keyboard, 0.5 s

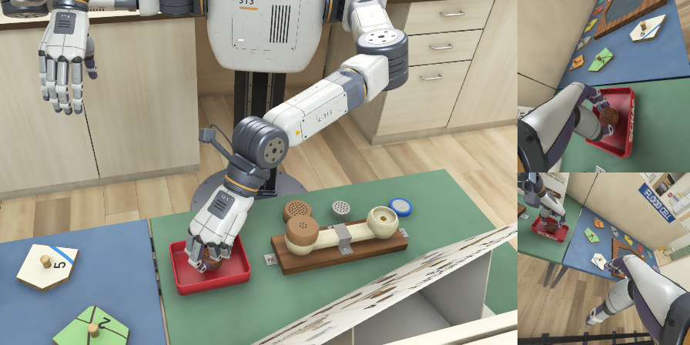R -297 477 759, 0 100 0, -1 0 -100, 96, tips 15 -12 123, 21 106 124, 4 106 125, -13 107 122, -28 104 102. L -50 662 536, 0 100 0, 62 0 78, 31, tips 16 -22 124, 24 -68 125, 6 -68 126, -11 -43 55, -22 -42 51. Camera 701, 3 66 75, 100 -5 0

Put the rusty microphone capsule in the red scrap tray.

L> f8 e1 x15 thumb -1 6 2 index 0 -3 1 middle 0 -3 2
